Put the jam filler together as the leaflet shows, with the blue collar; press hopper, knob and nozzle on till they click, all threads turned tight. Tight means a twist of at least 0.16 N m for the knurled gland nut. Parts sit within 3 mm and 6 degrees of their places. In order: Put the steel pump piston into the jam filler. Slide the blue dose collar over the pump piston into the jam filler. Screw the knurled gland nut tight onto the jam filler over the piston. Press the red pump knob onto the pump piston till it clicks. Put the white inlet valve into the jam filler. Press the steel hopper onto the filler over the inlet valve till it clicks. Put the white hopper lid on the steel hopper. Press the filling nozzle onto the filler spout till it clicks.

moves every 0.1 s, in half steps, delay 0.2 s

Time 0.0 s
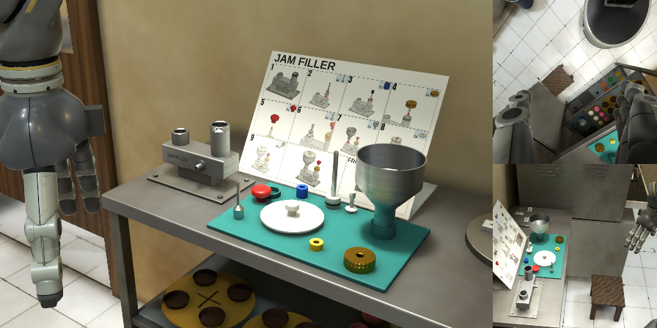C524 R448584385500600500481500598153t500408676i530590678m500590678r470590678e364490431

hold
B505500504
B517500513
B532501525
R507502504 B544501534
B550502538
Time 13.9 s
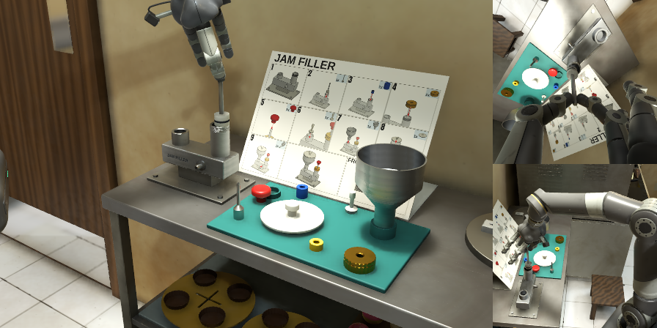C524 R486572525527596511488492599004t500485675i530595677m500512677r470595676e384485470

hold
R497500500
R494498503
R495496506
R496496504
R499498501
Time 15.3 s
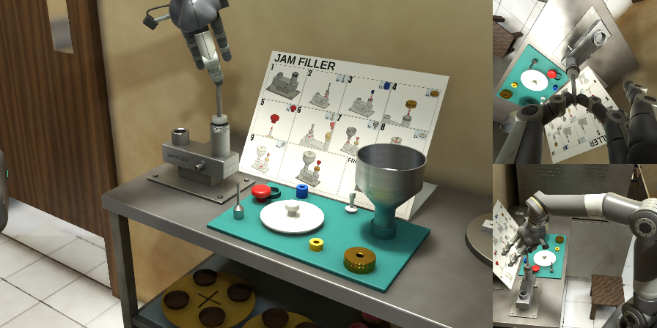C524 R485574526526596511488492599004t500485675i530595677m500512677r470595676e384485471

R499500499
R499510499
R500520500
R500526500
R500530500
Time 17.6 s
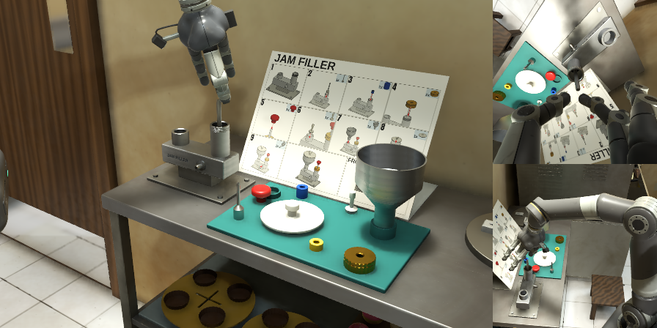C524 R492582524522597513478492597022t500476675i530604673m500521677r470603672e394487471

R592536476492448517500i500506495r500512490
R585542478491446516500i500508494r500508494
R580550481488446513500i500507495r500505496
R576558482486446512500i500506495r500502498
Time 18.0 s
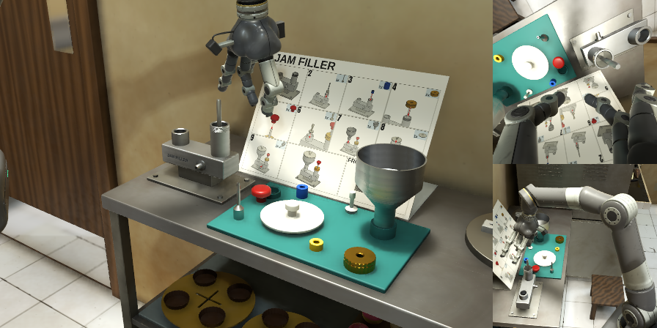C524 R512590519503599511444493582036t500470676i530613667m500528678r470622659e422501472

R566564484485450511500i500505495
R557570485485454508500i500507494r500504496
R541568488487462505500r500503497
R524562492490472502500i500504497r500503497
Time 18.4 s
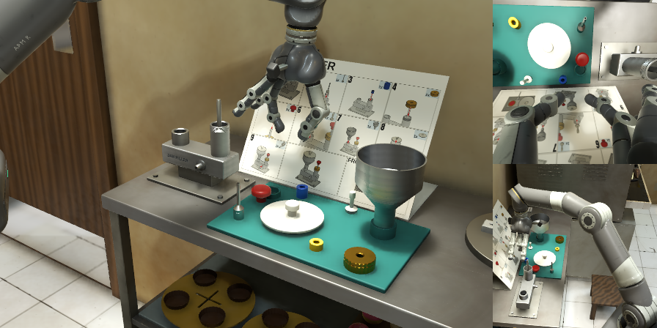C524 R527604515492600500417493555036t500469676i530621660m500529678r470620661e443522477

R511550494494482500500r500503497
R504540496497490500500r500503497
R500526497497496500500r500503497
R499516499499498499500r500506495
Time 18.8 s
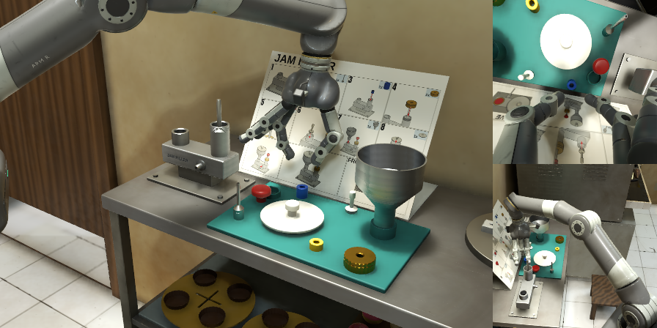C524 R531616513490599493409494541036t500469676i530624658m500529678r470619662e448530480

hold
R499502499r500507493
Rr500503497
Rr500502498
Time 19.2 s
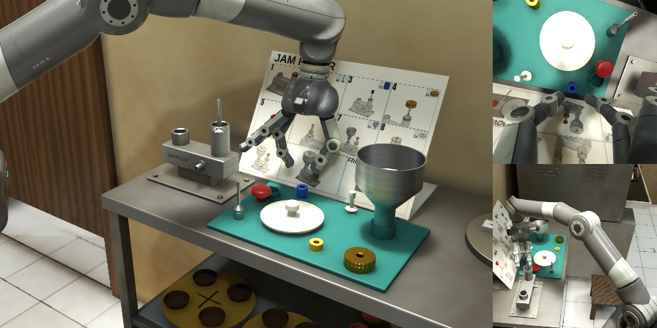C524 R530618513491599493409494541036t500469676i530624658m500529678r470623658e448530480

hold
Rr500504496
R500502500
R501514499
R503526497r500503497
R503530497r500503497
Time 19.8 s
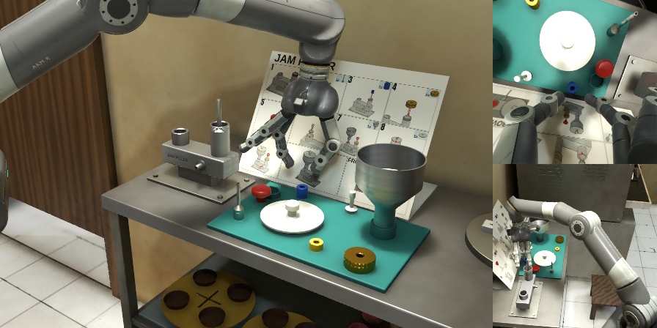C524 R530619513491599493409495541036t500469676i530624658m500529678r470622660e448530480

R500528497
R499522499
R501514499r500503497
R500506500
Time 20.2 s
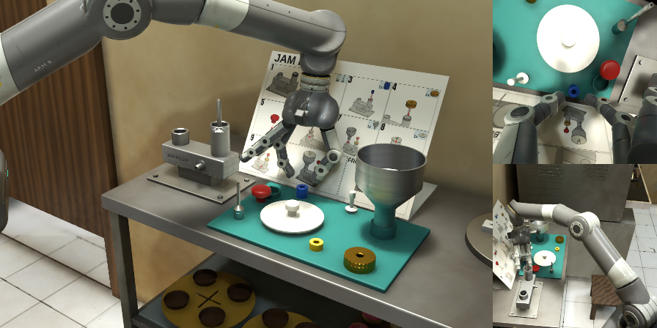C524 R531625512491599492409494541036t500469676i530624658m500529678r470621660e449532480

R500502500
R500500500r500503497
hold
Rr500503497
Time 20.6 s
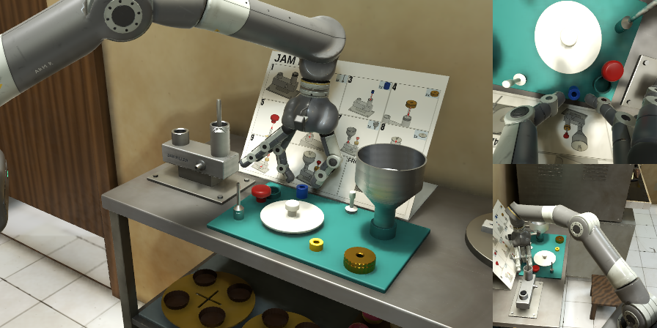C524 R531627512491599493409494541036t500469676i530624658m500529678r470619662e450533479

Rr500503497
R500502500t500504500m500496500r500506494
R499514499499502499500t500505500m500495500
R497526497t500505500m500495500
R499524499t500505500m500495500
R499514499t500505500m500495500
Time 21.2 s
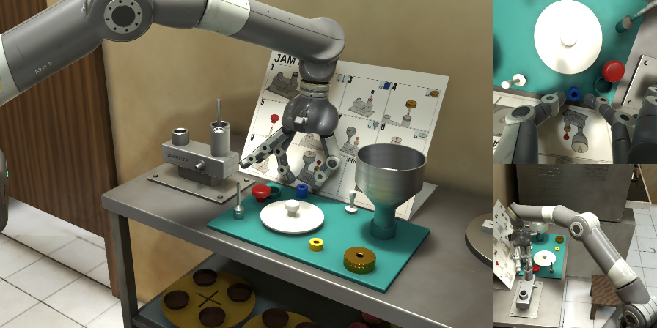C524 R531629512491599492409495542029t500473676i530624658m500525678r470619662e450533479

R499506499501500499500t500505500m500495500
Rt500499500m500499500
Rt500503499i500500499m500494498r500505496
Rt500507498i500497503m500489496r500502499
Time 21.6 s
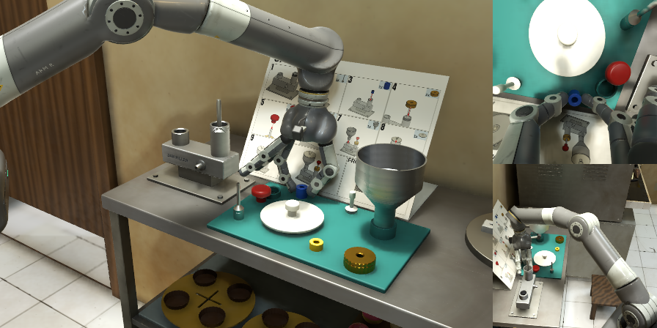C524 R530631512492599493409496542022t500477676i530624658m500521679r470619662e450533479

Rt500510496i500493506m500485494r500497503
Ri500492506r500492506
Rt500510497i500491507r500492506
Ri500493505m500485495r500493505
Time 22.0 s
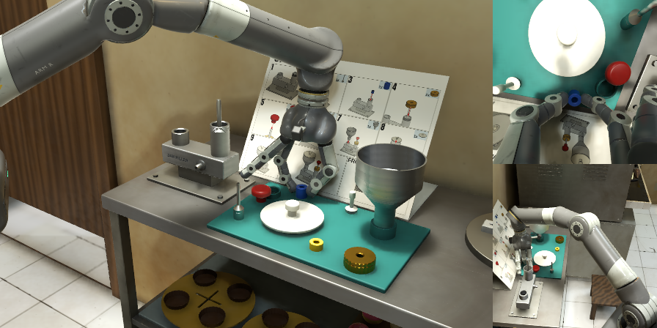C524 R530632512492599493409496542019t500477676i530618663m500520678r470619662e450533479

Ri500493505
Ri500496503r500500499
hold
hold
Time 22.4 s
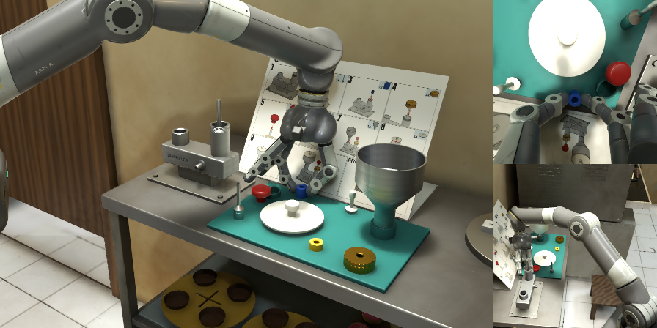C524 R530632512492599493409496541019t500478676i530609670m500520678r470606671e450533479

R501482501
R502462504
R500440506
R498424509
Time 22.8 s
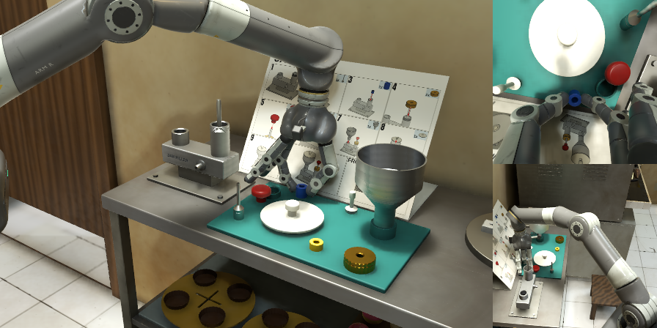C524 R531629512492599493409496541019t500478676i530608670m500520678r470603674e449532479

R491404513r500505497
R481390515499498501500
R470382516
R460384517
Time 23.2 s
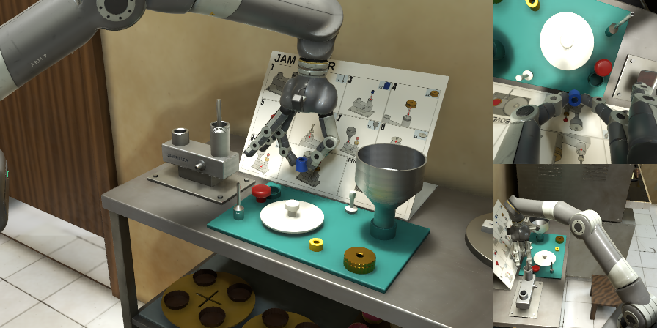C524 R529610514492599493409496541019t500478676i530608670m500520678r470604673e444525481

R446386521
R434394521500498500500
R420406522
R409418523
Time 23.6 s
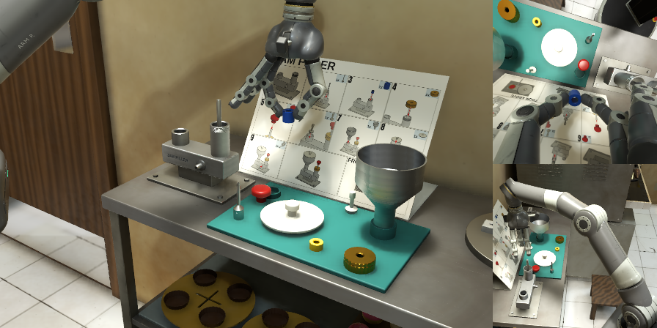C524 R519584519493599492409496540019t500478676i530608670m500520678r470607671e433512481

R402440524
R403466523499498504500
R419502518
R438532514
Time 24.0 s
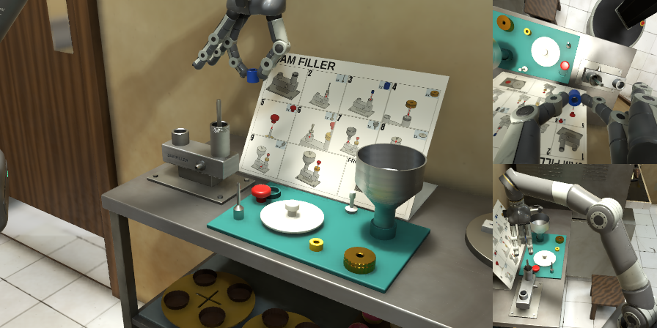C524 R499569524493599493408497539019t500478676i530608670m500520678r470607671e416498479

R464544507
R483542504
R494530500
R499518499
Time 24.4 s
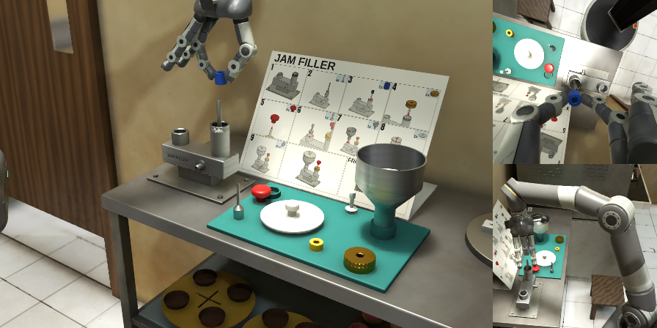C524 R487575526492599492408496539019t500478676i530608670m500520678r470607671e411495478

R499510499
hold
R500502500
hold
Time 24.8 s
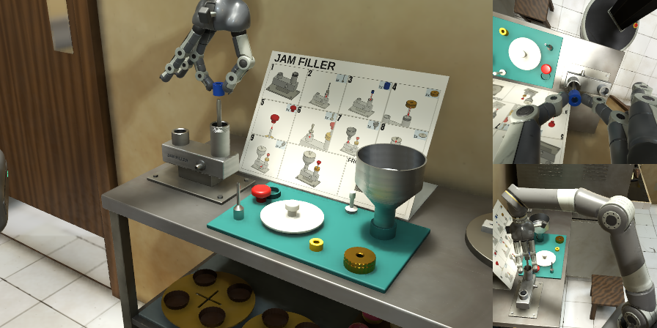C524 R487579526491599492408495539019t500478676i530608670m500520678r470607671e411495478

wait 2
R500502500
R500506500501500499500
R500508500
R500510500
R500512500
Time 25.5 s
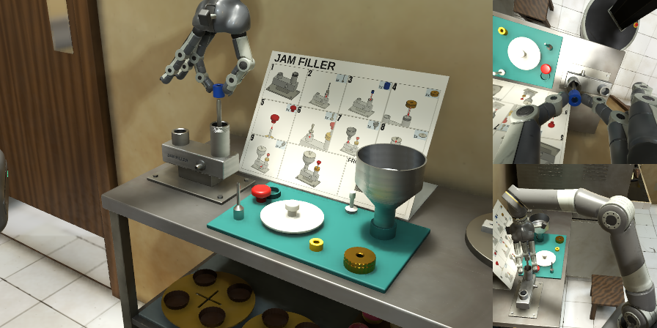C524 R487580526492599493408495539019t500478676i530608670m500520678r470607671e411495477

R500512500
R500516500
R500524500
R500528500
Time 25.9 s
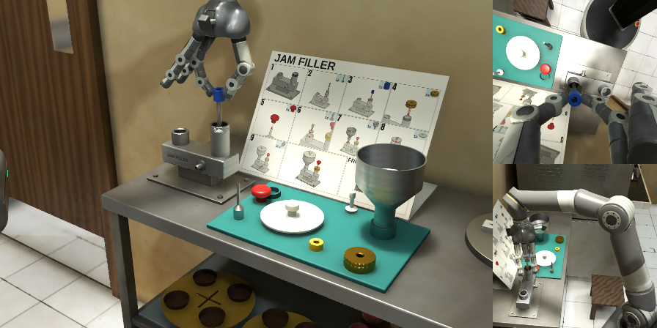C524 R487582526492599493408496539019t500478676i530608670m500520678r470607671e412495477

R500526500
R500528500
R500530500
R500530500
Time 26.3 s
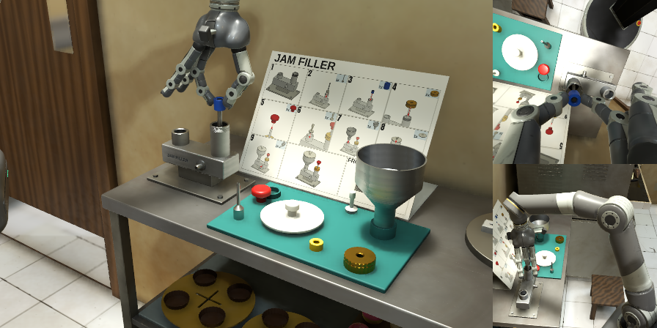C524 R487588526492599493408496539018t500478676i530608670m500519678r470607671e413496478

R500526500
R501522499
R501514499
R500506500
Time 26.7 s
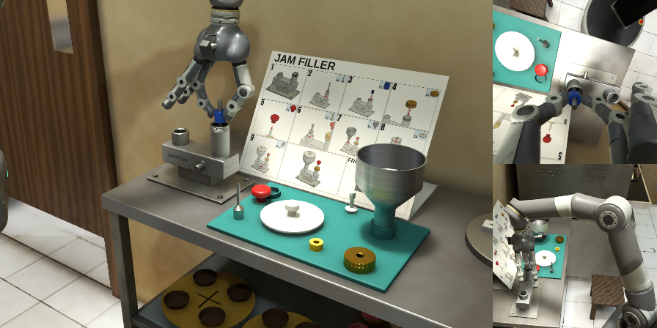C524 R487595526492599493408495539018t500478676i530608670m500519678r470607671e415497478

hold
hold
hold
hold
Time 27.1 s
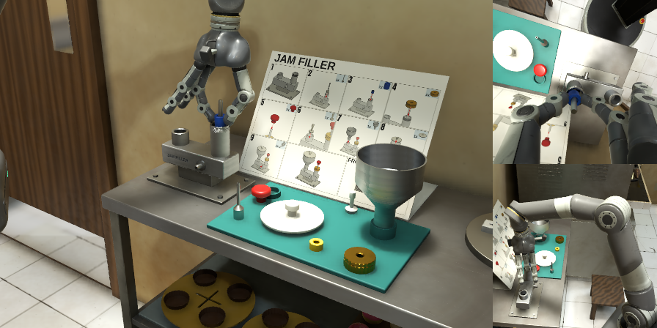C524 R487596526492599493408496539018t500478676i530608670m500519678r470607671e415497478

hold
hold
Rt500508497m500489496
R500496500t500503499m500496499
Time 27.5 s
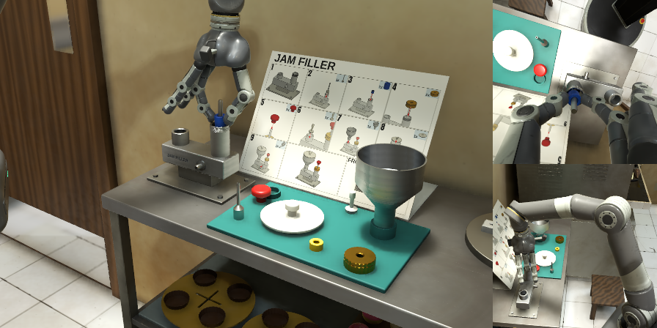C524 R487596526492599493408495539018t500478676i530608670m500519678r470607671e415497478

R500488500t500499500m500501500
R500476500t500498500m500502500
R500458500t500497500m500502500
R503444494t500496500m500503500
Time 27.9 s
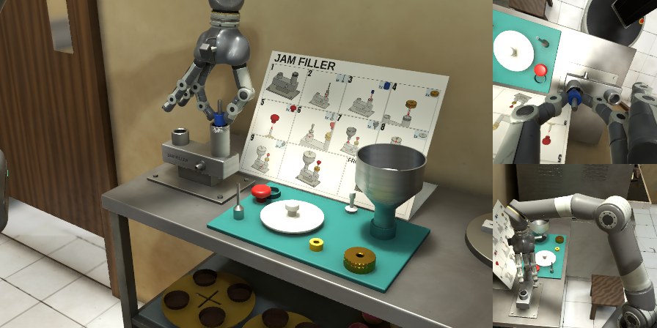C524 R487593526492599493408496539022t500476676i530608670m500521678r470607671e414497478

R516440477500502500500t500489500i500508495m500511500r500508494
R533446455500506500500t500482500i500511491m500518500r500511492
R553474430501510499500t500483500i500509493m500517500r500509493
R568502411503512497500m500511500r500505496
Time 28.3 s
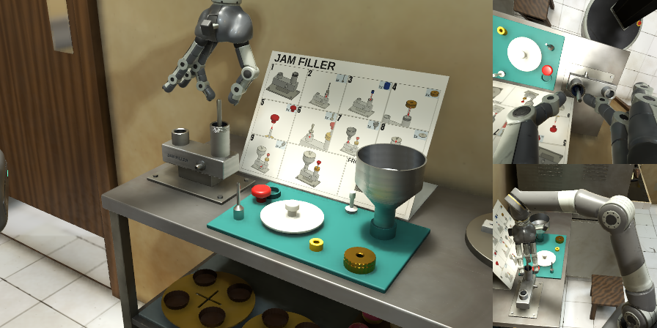C524 R490581521492599493409496541043t500466676i530612668m500532678r470612668e412495476

R573520405504512498500r500507494
R572526403504514498500i500512490r500508493
R569528406504516496500i500510491
R569532406504518496500i500509492
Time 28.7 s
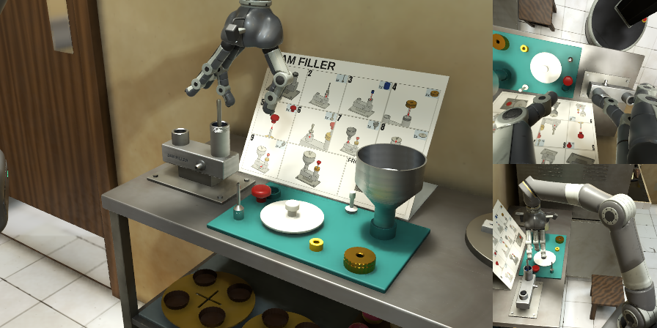C524 R506584501493600497413495549064t500456676i530616664m500542678r470621660e419499470

R569536406504518496500
R569538409504516493500r500501499
R568540411504516493500
R568542411503516494500
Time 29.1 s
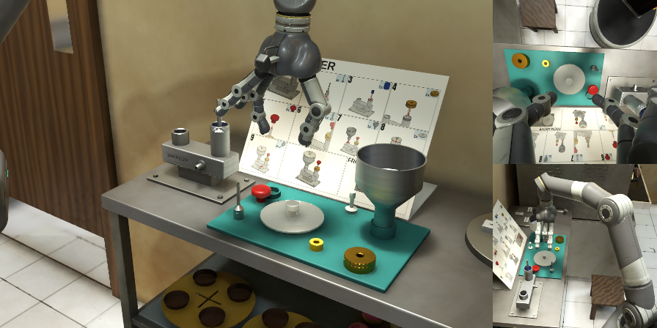C524 R522591480496600501420496560064t500455676i530625657m500542678r470624657e429506463

R567548412504516496500
R563550416503516494500
R557548425503512494500
R551548435503510494500
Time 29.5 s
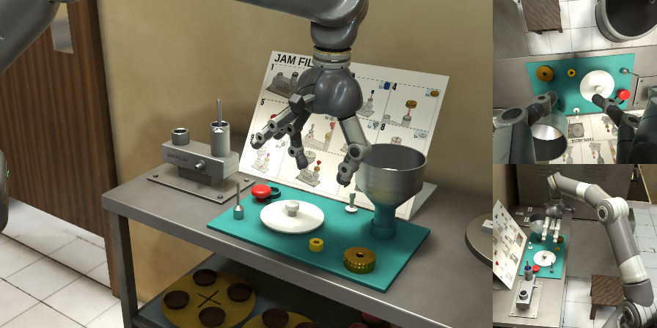C524 R537602461499600504429496570064t500455676i530625657m500542678r470625657e440518455

R543548447501508496500
R532544462501506496500
R520538478
R512534490500502497500
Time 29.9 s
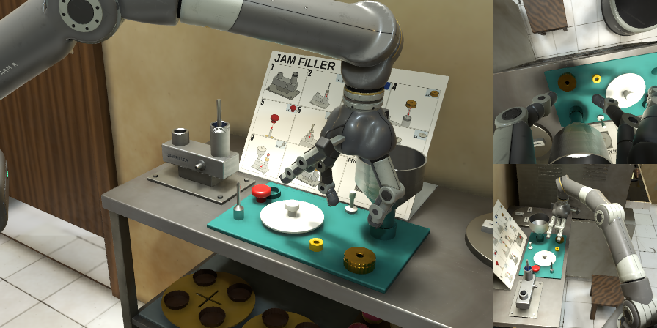C524 R547612448501600506433496574064t500455676i530625657m500542678r470625657e448530450

R506524497
R501514501
R501506501
R500504500
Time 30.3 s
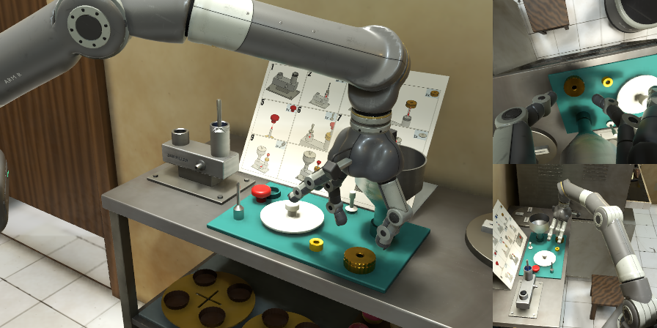C524 R548618447502600506434497575064t500455676i530625657m500542678r470625657e450533449

hold
R499500501
hold
hold
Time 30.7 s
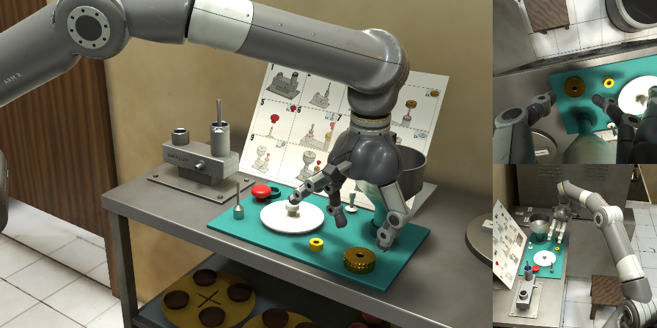C524 R548619447502600506434497575064t500455676i530625657m500542678r470625657e450533449

R501512501
R501526501
R501534501
R501530501
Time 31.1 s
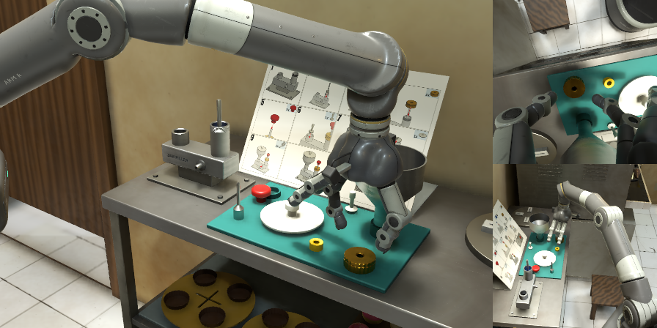C524 R548622447502600506434497575064t500455676i530625657m500542678r470625657e450534449

R500520500
R499514501
hold
R500504500
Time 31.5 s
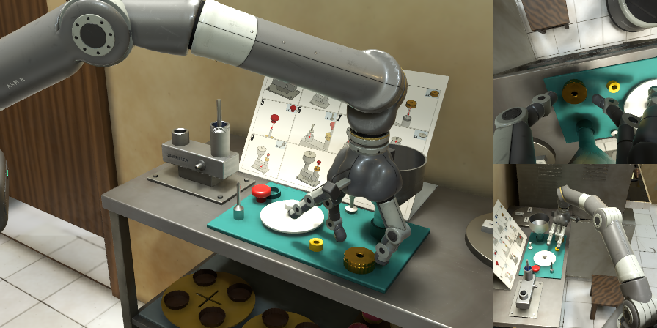C524 R549627447502600506434497575064t500455676i530625657m500542678r470625657e451535449

hold
hold
hold
R501514501t500505500m500495500
R501528501499500501500
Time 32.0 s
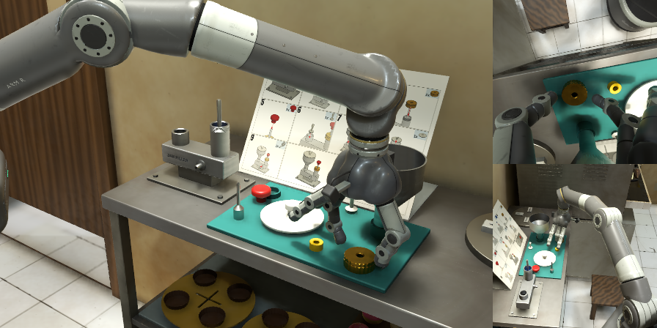C524 R549627447502600506434497575064t500455676i530625657m500542678r470625657e451535449

R501528501t500505500m500495500
R501516501t500506500m500495500
R499506501t500506500m500494500
Rt500506500m500494500
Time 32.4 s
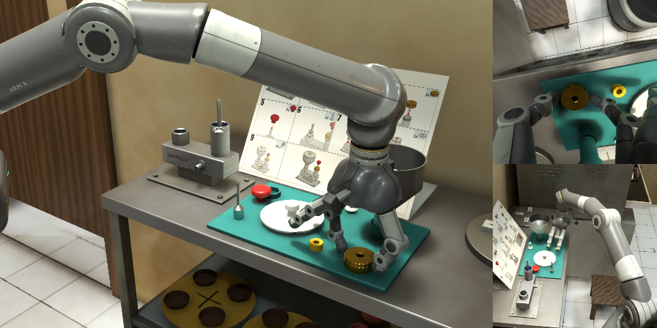C524 R549632448501600505434497575055t500460676i530625657m500537678r470625657e453538449

Rt500504499i500499501m500495499r500499501
Rt500510497i500494505m500486496r500494505
Rt500515496i500493506m500477493r500493506
R500500500t500516495i500492506m500476492r500492506
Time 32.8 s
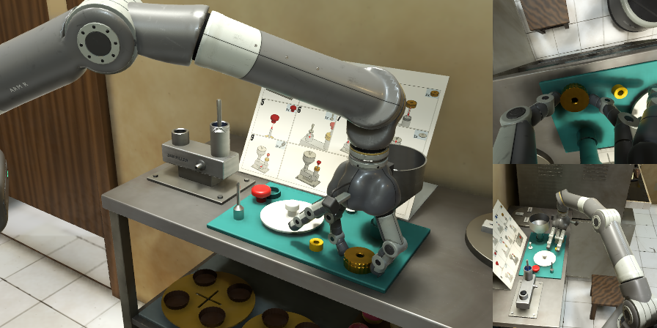C524 R549632448502600505434497575049t500462676i530623658m500535678r470623658e452538449

Rt500517495i500492506m500475492r500492506
Ri500492506r500492506
Ri500492505r500492505
Ri500492505r500492505
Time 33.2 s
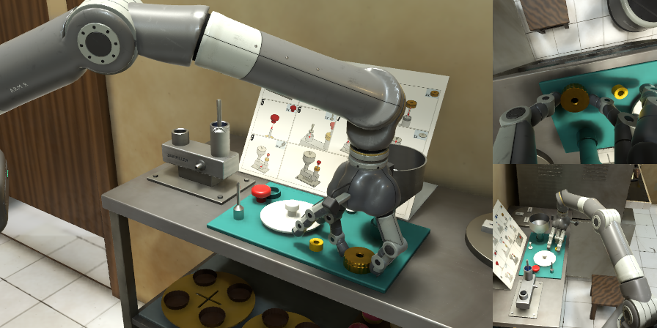C524 R549633448502600505434497575048t500463676i530613666m500534678r470613666e452538449

Ri500492505r500492505
Ri500492505r500492505
R500496500i500492504r500492504
R500482500i500493503r500493504
